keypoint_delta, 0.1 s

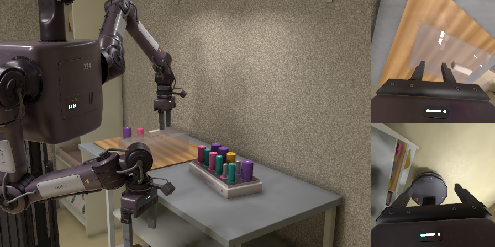R -118 566 1036, 0 100 0, -42 0 -91, 110. L -90 485 1840, 0 100 -1, -46 0 -89, 43. Base. Camera 605, 0 25 97, 100 0 0

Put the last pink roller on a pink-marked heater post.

R500500500 L464502541499501501499501501 B500500500
